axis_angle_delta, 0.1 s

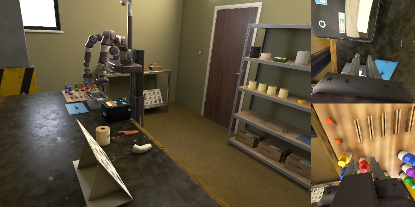R 345 -241 1009, 0 1 -100, 100 -1 0, 46. L 358 396 1082, 0 0 -100, 100 -1 0, 22. Base. Camera 833 2115 1622, -48 -81 -33, -87 49 5

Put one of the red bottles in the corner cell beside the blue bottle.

right position: -0.6 -4.5 -0.1; rotation: -0.99 0.12 -0.05 0.8
left position: 0.0 0.0 0.0; rotation: 0.91 0.42 -0.02 0.1
